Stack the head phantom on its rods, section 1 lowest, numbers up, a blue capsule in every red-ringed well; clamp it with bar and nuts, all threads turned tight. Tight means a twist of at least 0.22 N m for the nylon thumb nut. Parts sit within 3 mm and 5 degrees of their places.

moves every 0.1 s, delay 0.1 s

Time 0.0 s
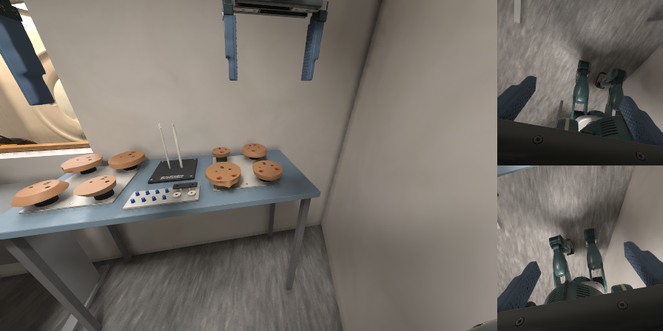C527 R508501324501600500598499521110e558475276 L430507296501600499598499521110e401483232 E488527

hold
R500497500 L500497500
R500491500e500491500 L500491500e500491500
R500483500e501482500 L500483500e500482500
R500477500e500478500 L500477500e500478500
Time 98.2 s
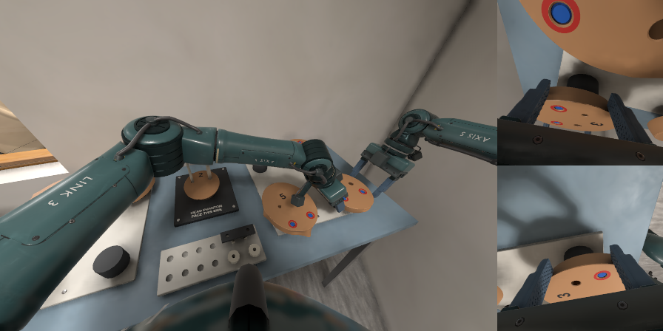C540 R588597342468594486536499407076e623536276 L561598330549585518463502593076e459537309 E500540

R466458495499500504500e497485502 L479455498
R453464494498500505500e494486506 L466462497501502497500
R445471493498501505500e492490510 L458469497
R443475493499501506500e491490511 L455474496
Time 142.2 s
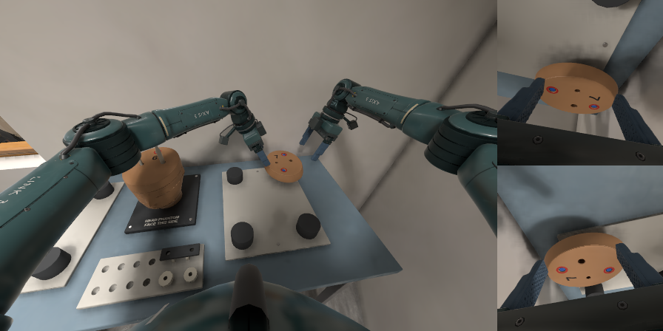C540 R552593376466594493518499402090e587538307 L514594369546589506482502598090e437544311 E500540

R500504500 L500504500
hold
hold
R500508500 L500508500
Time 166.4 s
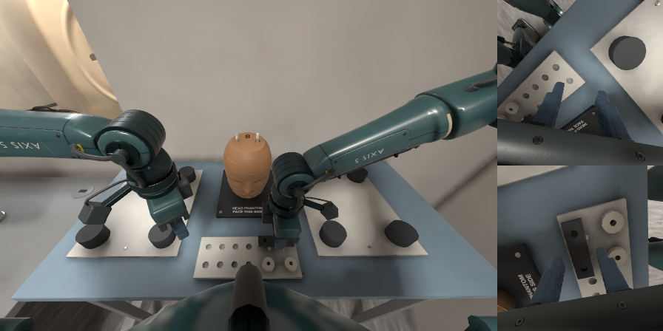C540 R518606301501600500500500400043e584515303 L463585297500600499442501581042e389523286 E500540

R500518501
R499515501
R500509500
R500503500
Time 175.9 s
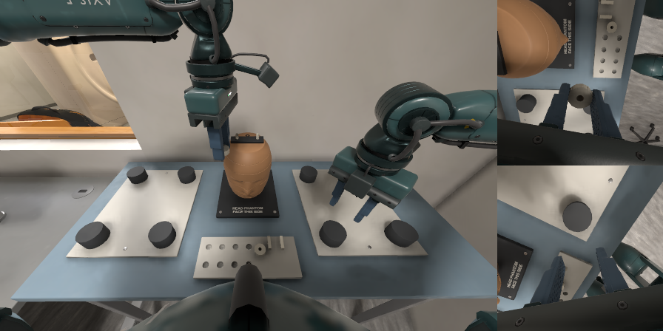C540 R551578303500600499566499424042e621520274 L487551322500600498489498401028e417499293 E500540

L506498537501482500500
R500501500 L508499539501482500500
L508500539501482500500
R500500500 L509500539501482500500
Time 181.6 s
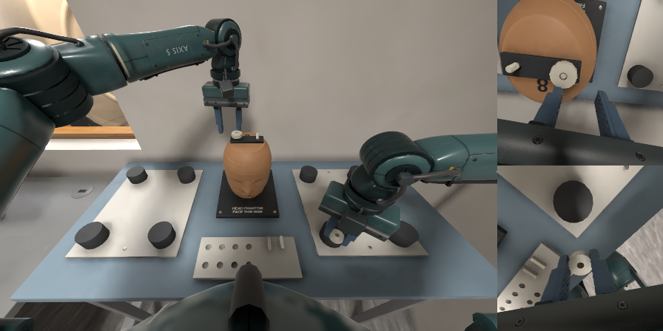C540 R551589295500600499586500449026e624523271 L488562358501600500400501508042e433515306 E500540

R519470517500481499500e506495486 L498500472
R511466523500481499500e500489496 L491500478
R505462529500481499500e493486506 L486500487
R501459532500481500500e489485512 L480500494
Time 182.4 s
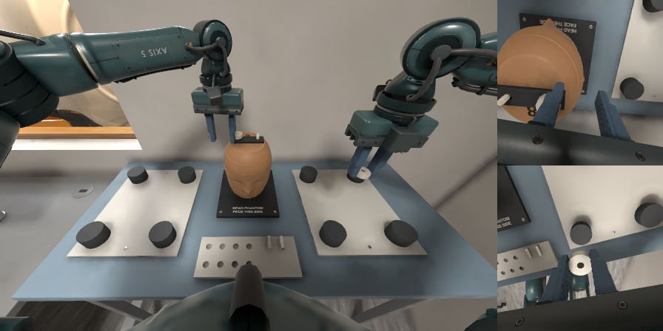C540 R559559318500600499600500503026e618513275 L481563350501600498401501511041e423515304 E500540

R500491508 L506500520
R500498502500499500500 L509500516
L516500510
L521500503
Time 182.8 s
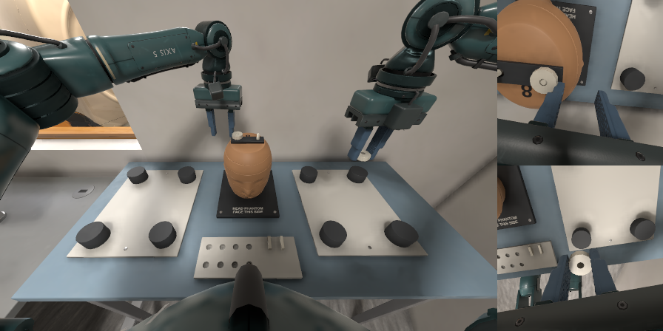C540 R558555321500600499600500509026e618512275 L483563358500600498400500510041e431516306 E500540

L520500492
L515500484
L510500476
L504500469
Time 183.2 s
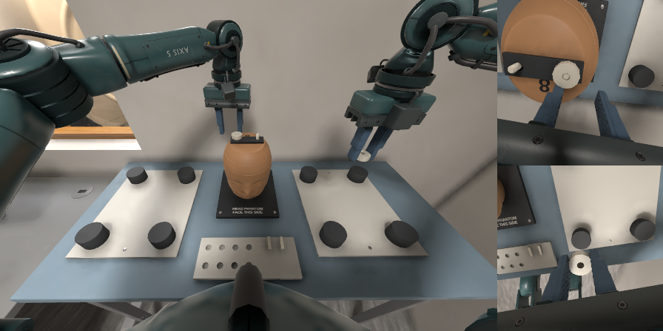C540 R558556321500600499600500509026e617512274 L489563356501600500400501508043e432515305 E500540

L491499475
L489501484
L496501491
L506500497
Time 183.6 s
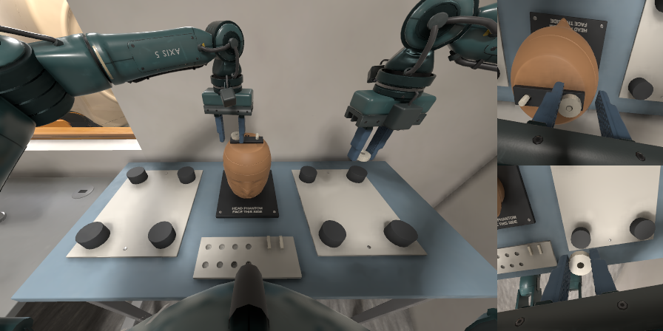C540 R558555321500600499600500509026e617513275 L488563347501600499401501510042e426515305 E500540

L512500508
L510500517
L504500513
L501500505
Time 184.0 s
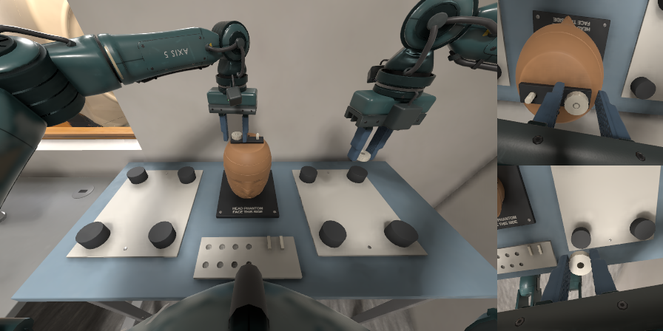C540 R558555321500600499600500509026e617512275 L491563351501600498400501510042e431515306 E500540

hold
L500500500500500500460
L500500500500500500460
L500500500500500500462
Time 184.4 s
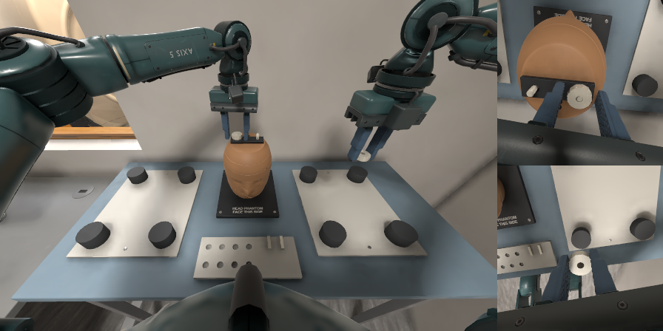C540 R558555321500600499600500509026e617513275 L492563352501600498400501510038e433515306 E500540

hold
hold
hold
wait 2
L499500500500523500500
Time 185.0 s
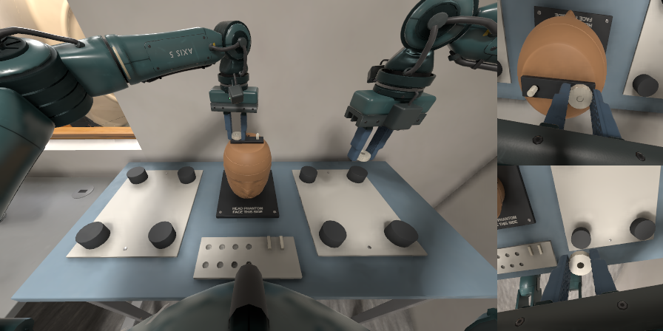C540 R558555321500600499600500509026e617512275 L492563352501600498400501510027e433515306 E500540

L500500500500546500500
L500500500500554500500
L500500500500554500500
L500500500500555500500
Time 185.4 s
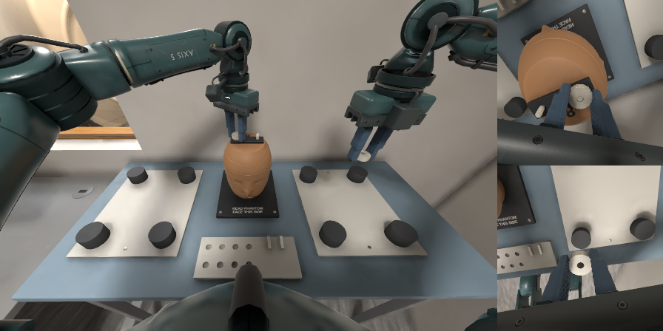C540 R558555321500600499600500509026e617512275 L492563352500600498434502575027e433518307 E500540

L500500500500555500500
L500500500500555500500
L500500500500555499500
L500500500500554499500e499501500
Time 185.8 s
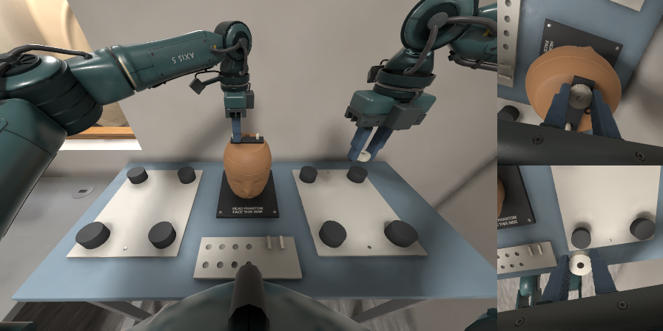C540 R558555321500600499600500509026e617512275 L492563352500600498501502600027e433520308 E500540

L500500499500555500500
L500500499500555500500
L500500499500551500500
L500500499500532500500
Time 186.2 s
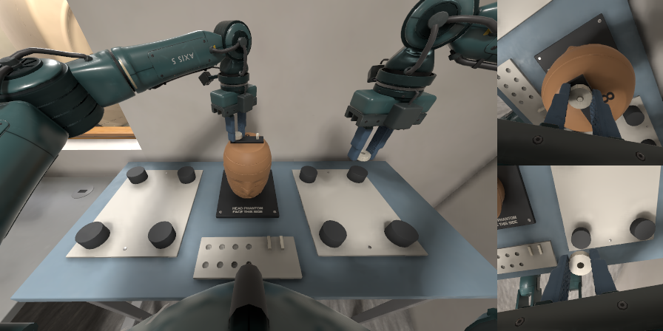C540 R558555321500600499600500509026e617512275 L492563352500600498580501560027e433521308 E500540

hold
hold
hold
L500500499500515500500
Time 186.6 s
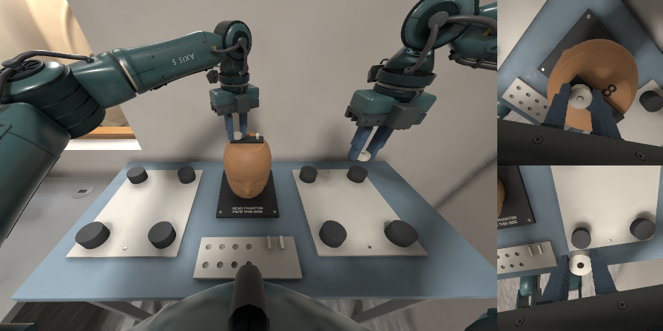C540 R558555321500600499600500509026e617512275 L492563352500600498585501552027e433521308 E500540

L500500499500531500500
L500500499500536500500
L500500499500536500500
L500500499500537499500
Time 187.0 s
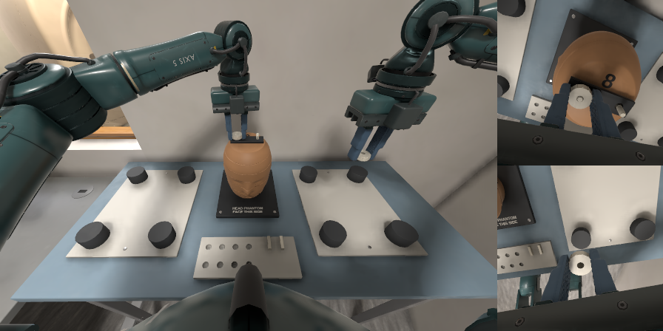C540 R558555321500600499600500509026e617512275 L492563352500600498599500512027e433522308 E500540

L500500499499534500500
L500500499499521500500
L500500499500507500500
hold
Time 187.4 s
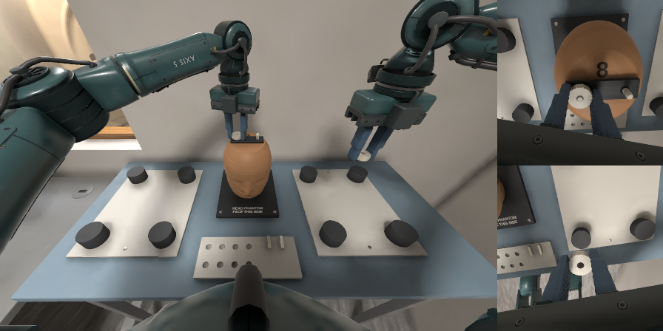C540 R558555321500600499600500509026e617512275 L492563352500600498596499473027e433523308 E500540

hold
L500500499500500500510
hold
hold
hold
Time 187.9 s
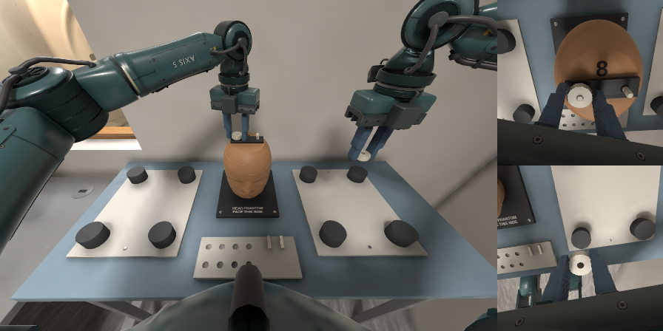C540 R558555321500600499600500509026e617512275 L492563352500600498596499473037e433523308 E500540

L500500501500488500500
L500499500500468500500
L500499500500454500500
L500500500500449500500
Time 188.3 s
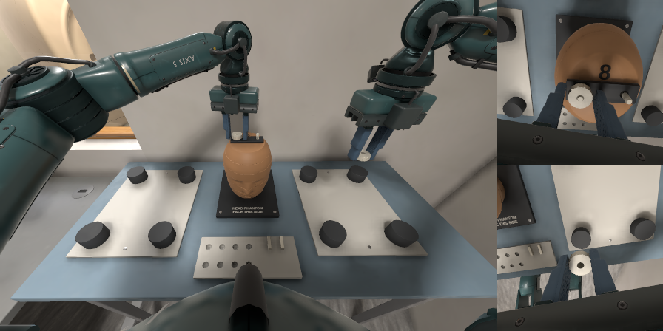C540 R558555321500600499600500509026e617512275 L492563352500600498600500495037e433523308 E500540

L500500500500448500500
L500500500500448500500
L500500500500448500500e499493498
L499500500500449500500
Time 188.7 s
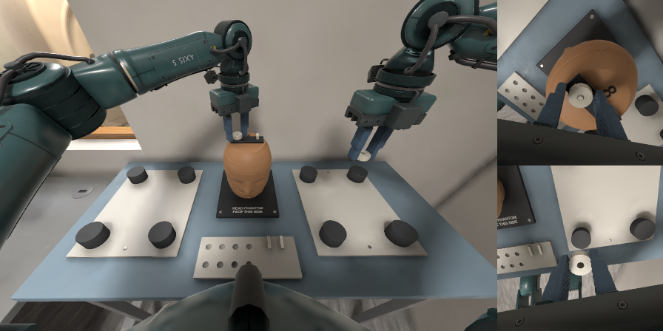C540 R558555321500600499600500509026e617512275 L492563352500600498568501574037e433521308 E500540

L499500500500460500500
L500500500500481500500
hold
hold
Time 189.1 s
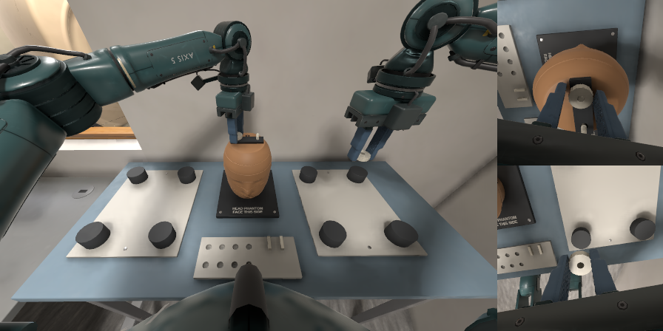C540 R558555321500600499600500509026e617513275 L492563352501600498528502596037e432520308 E500540

L500500500500500500463
hold
hold
hold
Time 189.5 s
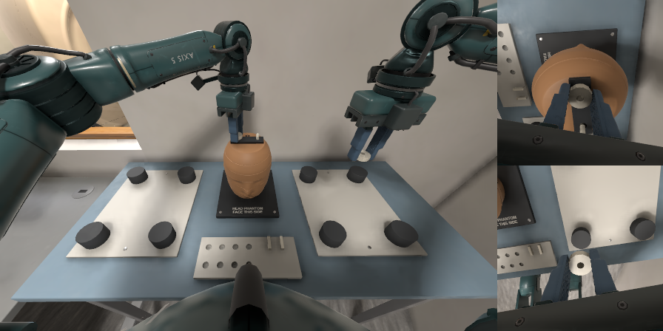C540 R558555321500600499600500509026e617513275 L492563352501600498527502596027e432520307 E500540

hold
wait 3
L500500499500516500500
L500500499500531500500
L500500499500536500500
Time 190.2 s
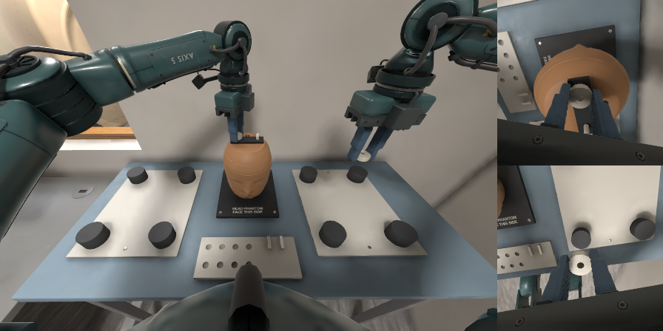C540 R558555321500600499600500509026e617512275 L492563352500600498542501591026e432520308 E500540

L500500499500537500500
L500500499500537500500
L500500499499535500500
L500500499499523500500
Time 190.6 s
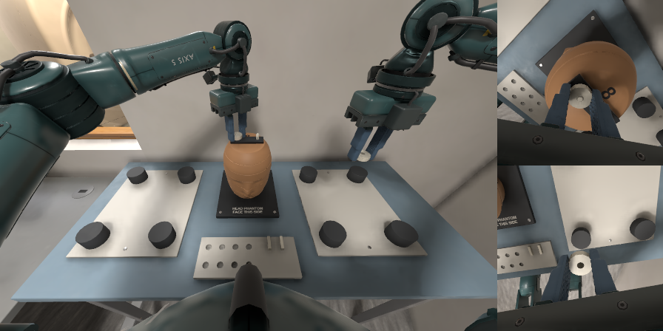C540 R558555321500600499600500509026e617513275 L492563352501600498586500552026e433522308 E500540

hold
hold
hold
L500500499500515500500
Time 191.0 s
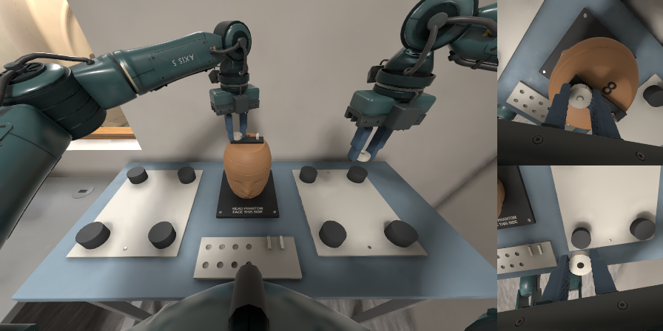C540 R558555321500600499600500509026e617512275 L492563352501600498589500546026e433522308 E500540

L500500499500528500500
L500500499500533500500
L500500499500531500500
L500500499500521500500
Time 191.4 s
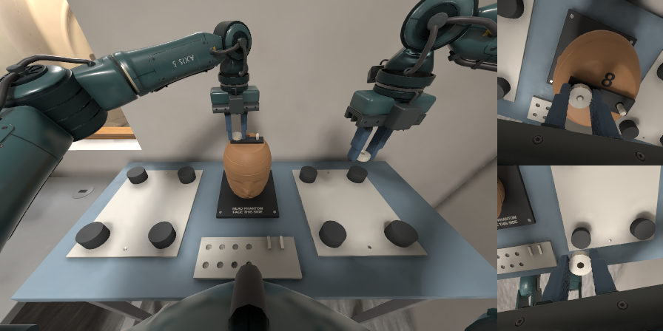C540 R558555321500600499600500509026e617513275 L492563352501600498600500505026e433523308 E500540

hold
hold
hold
L500500499500502500516
hold
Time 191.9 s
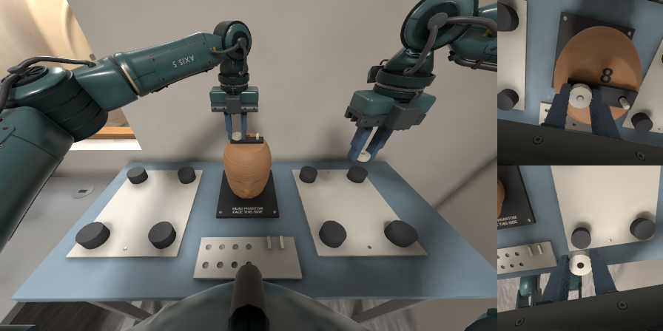C540 R558555321500600499600500509026e617512275 L492563352501600498600499500026e433523308 E500540

hold
hold
hold
hold
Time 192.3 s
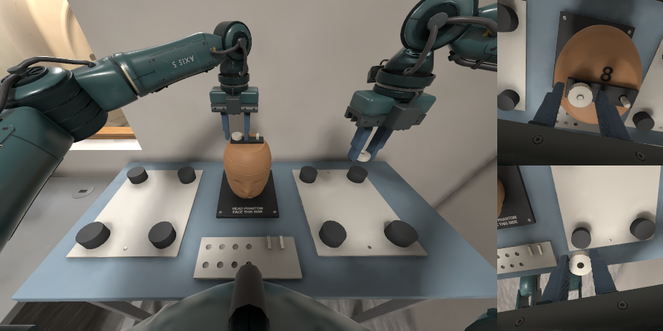C540 R558555321500600499600500509026e617513275 L492563352501600498600499498042e432523308 E500540

R496499503500499500500 L500494501
R488499507500497500500 L500485501500499500500
R478498513500494500500 L496479497500497500500
R468497520501492500500 L488477492500495500500e490481493
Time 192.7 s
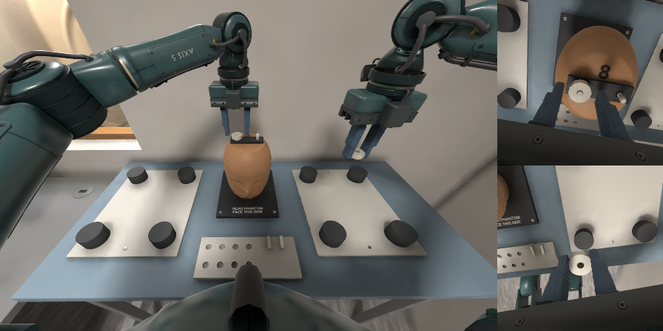C540 R555555323500600499599500512026e615512277 L492559352501600498600499499042e433522308 E500540

R461496524501490500500 L477482486500493500500e475480489
R458496526500489500500 L466489478500489500500e461488487
R457496526500489500500 L460495472500487500500
R456496526501489500500 L457497469499486500500
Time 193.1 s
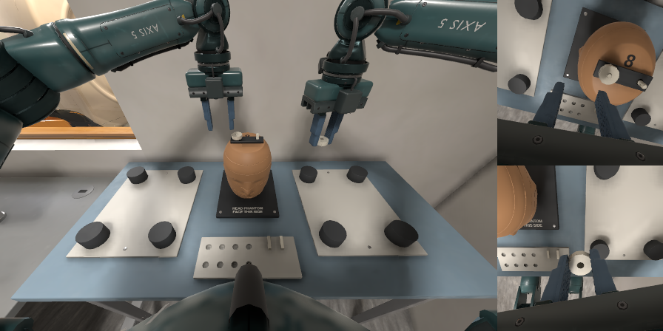C540 R535553335501600499596500529026e596507293 L478552343500600499599500515042e417515302 E500540

R457496526501489500500e456495522 L456496469499486500500e453495475
R457496527500488501500e453497520 L456496469500486500500e455491469
R459496526501489501500 L456497470500487500500e458496468
R461496524501490500500 L455497469499486500500
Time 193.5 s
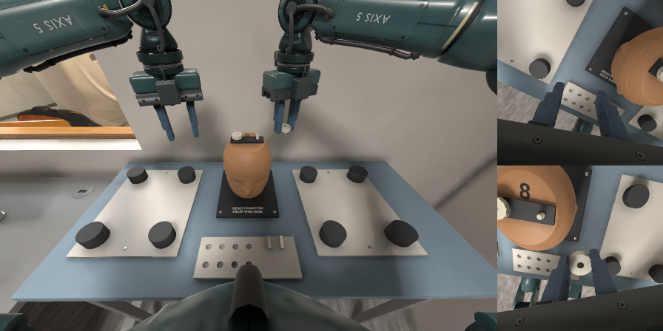C540 R518551345500600499590500544026e581506300 L461550331501600500594500533042e402513293 E500540

R467497521501491500500 L456496470499486500500
R476498515501494500500 L458496471499487500500
R486499509500496500500 L465496475499489501500
L475497482500492501500
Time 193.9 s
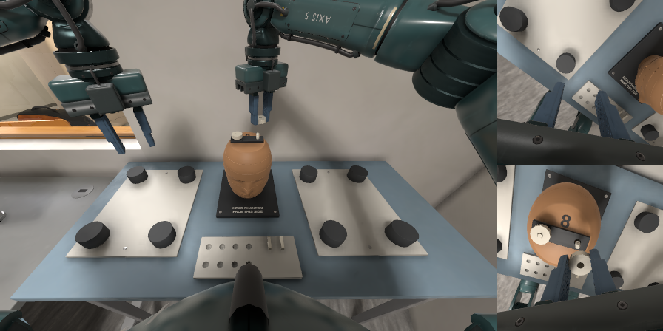C540 R505550352500600499584500554026e563508304 L442548318501600499586500551042e385515278 E500540

R500500501 L486499490500495500500
L494500496
hold
hold
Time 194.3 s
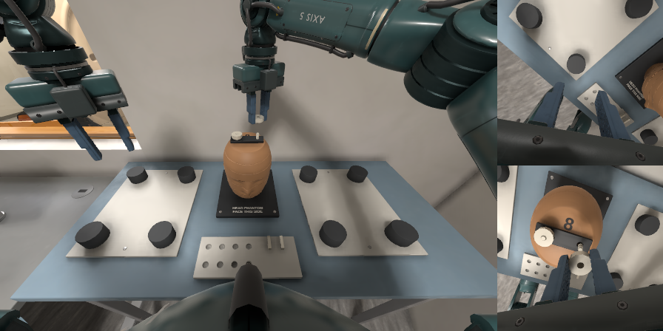C540 R504550353500600499584500555026e561508305 L437548314501600499582500557042e380518271 E500540

hold
R500506499
R500513499
R501517499
R500516499
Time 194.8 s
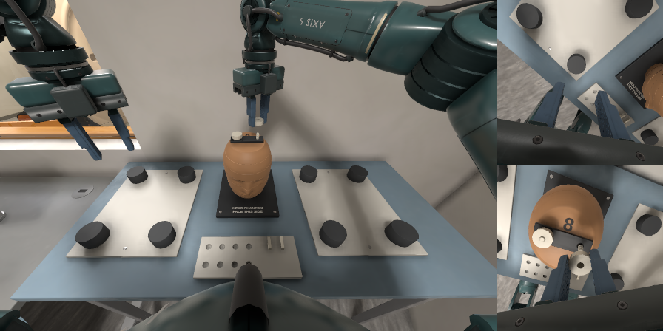C540 R505554353500600499584500554026e562510305 L437548314500600499583500556042e380518272 E500540

R500513500
R500509500
R500509500
R500509500500504500500
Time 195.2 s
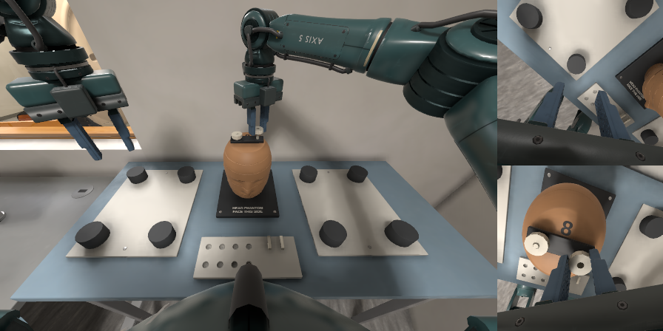C540 R505559352500600499584500554026e564512306 L437548314500600499583500556042e380518272 E500540

R500506500500523500500
R500502500500543501500e500493498
R500501499500552501500
R499501499500553500500
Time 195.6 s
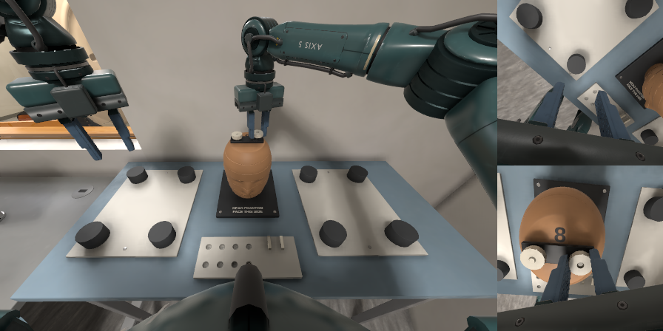C540 R505561353500600499599500514026e564510306 L437548314500600499583500556042e380518272 E500540

R499501499500554500500
R498501499500554500500e498491495
R498501499500554500500
R498501500500554500500
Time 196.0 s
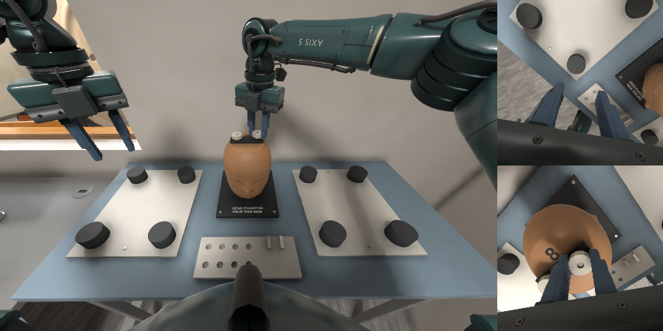C540 R505561353500600499578499437026e563507304 L437548314500600499583500556042e380518272 E500540

R497500500500554500500
R497500500500550500500
R497500500500531500500
hold
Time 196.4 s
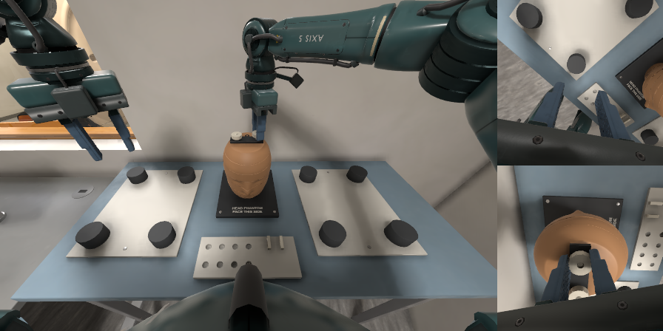C540 R505561352500600499514499401026e562505303 L437548314500600499583500556042e380518272 E500540

hold
hold
R498500501501500500516
R496500500
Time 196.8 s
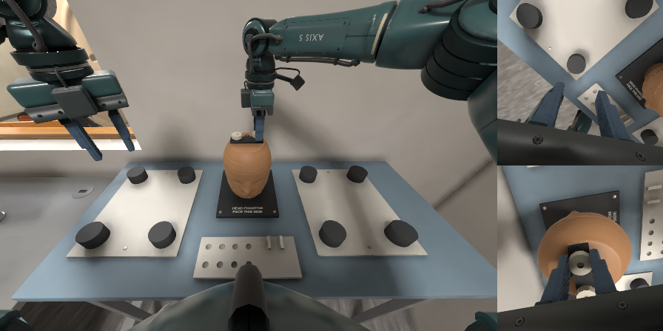C540 R505561352500600499509499400027e562505303 L437548314500600499583500556042e380518272 E500540

R487500497500499500500e490497499
R480500493
R488500489 L500500500
R500500487
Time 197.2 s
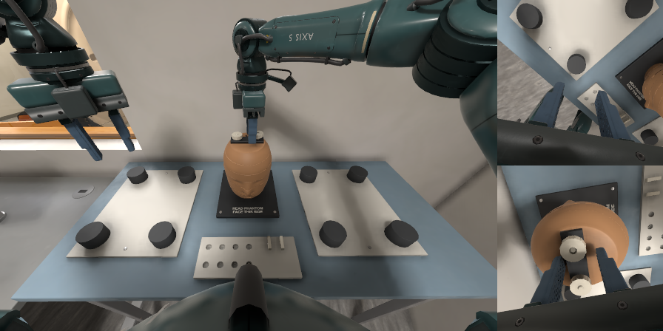C540 R500562349500600499510499400042e559503302 L437548314501600499583500556042e380518272 E500540

R509500496
R513500505
R521500507
R526500503
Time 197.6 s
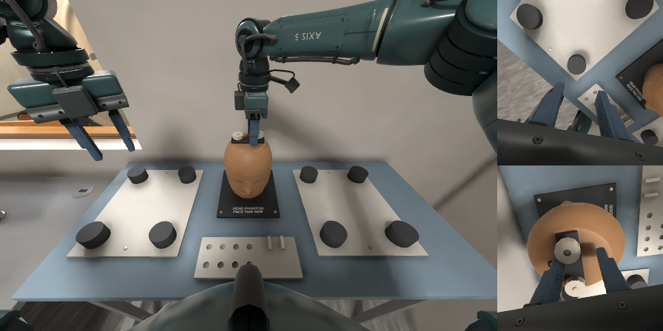C540 R503562349499600500511500401043e562503302 L437548314501600499583500556042e380518272 E500540

R522500495
R516500489
R509500481
R501500477
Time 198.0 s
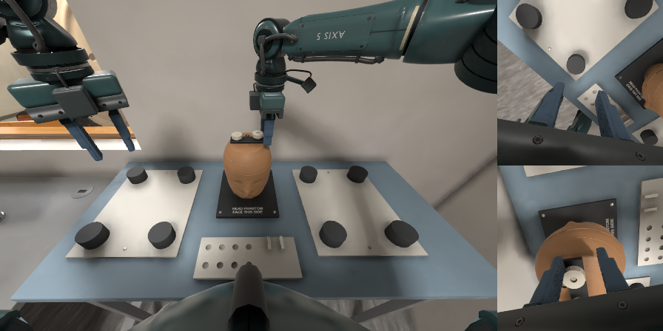C540 R511562348500600500509500400042e569502300 L437548314500600499583500556042e380518271 E500540

R491500483
R483500489
R476500494e484497501
R475500500
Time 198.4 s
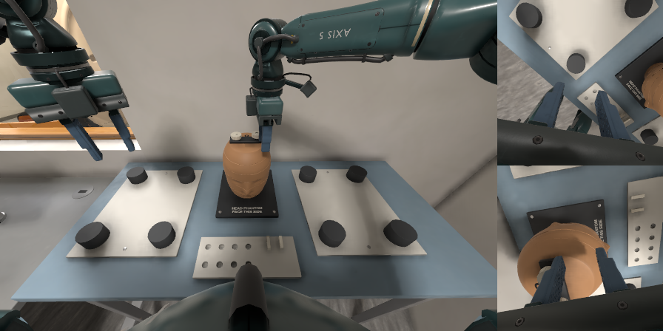C540 R506562341501600499509499400041e568500300 L437548314500600499583500556042e380518272 E500540

R481500508
R487500515
R496501520
R504501521
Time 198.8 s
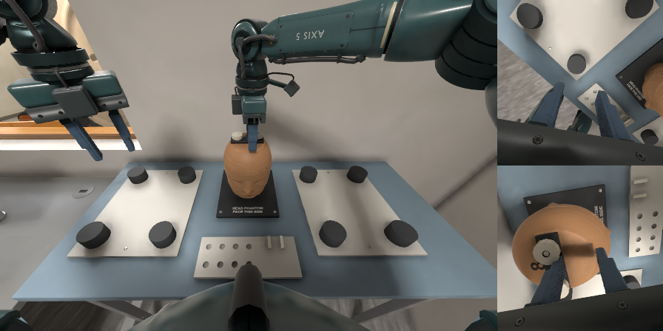C540 R500562345500600499510499401041e562502302 L437548314501600499583500556042e380518272 E500540

R513501516
R521501511
R527501504
R523500497
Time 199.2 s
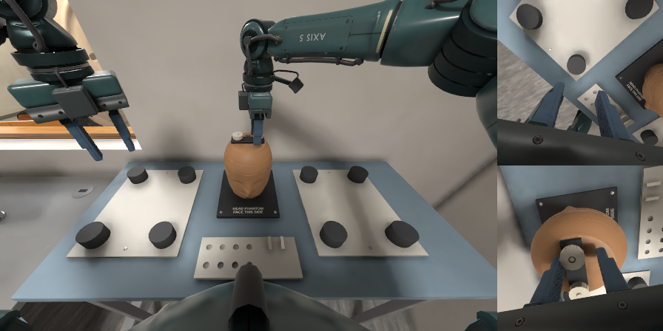C540 R505562350499600500510500401043e563503302 L437548314501600499583500556042e380518271 E500540

R516500489
R509500482
R500500478
R492500481
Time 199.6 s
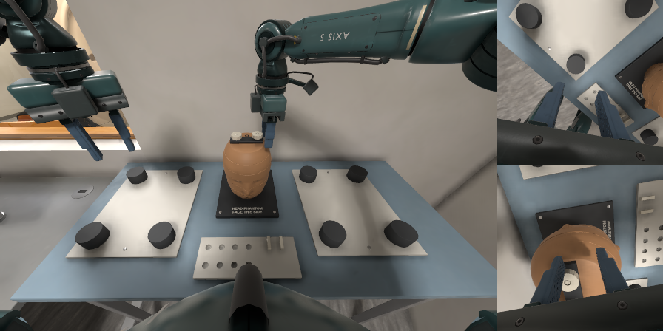C540 R511562346500600500509500400042e570502300 L437548314500600499583500556042e379518272 E500540

R484500487e492495498
R477500494e484497501
R476500502e481501504
R480500507
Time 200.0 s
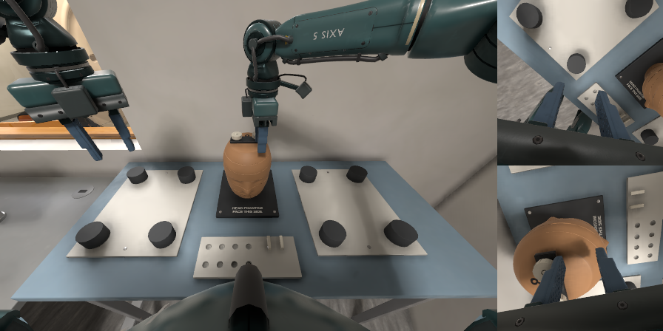C540 R504562341501600499509499400041e566500300 L437548314500600499583500556042e380518272 E500540

R487500514
R494500521
R504500521
R513501517
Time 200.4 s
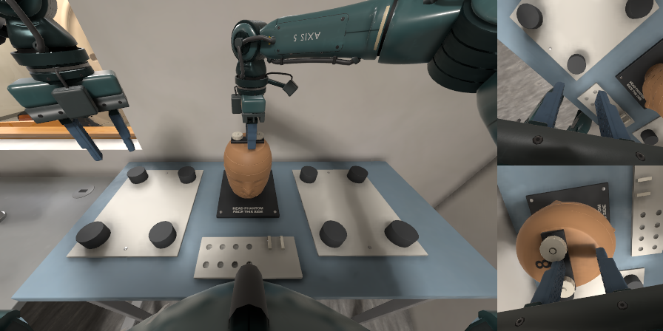C540 R500562346500600499510499401041e562502302 L437548314501600499583500556042e380518272 E500540

R521501512
R526500504
R522500496
R517500493
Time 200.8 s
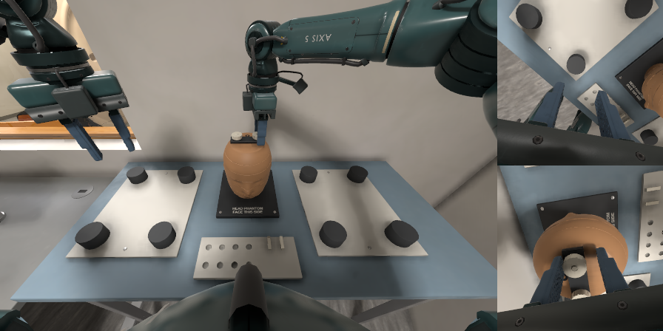C540 R508563350499600500510500400043e567503301 L437548314500600499583500556042e380518271 E500540

R511500497
R502500506
R489500511
R480501507
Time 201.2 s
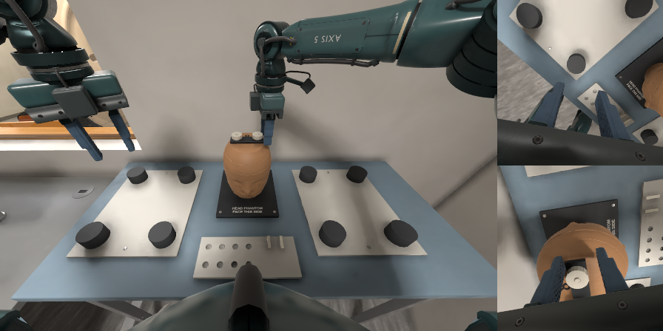C540 R509563352500600499510499400042e566504302 L437548314500600499583500556042e380518272 E500540

R485501502
R495500500
hold
R501500500500500500460
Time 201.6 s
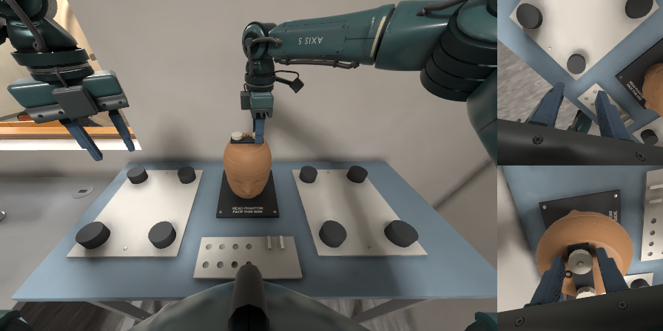C540 R505563352500600499510499400042e562505303 L437548314500600499583500556042e380518272 E500540

R500500500500500500460
R500500500500500500460
hold
hold
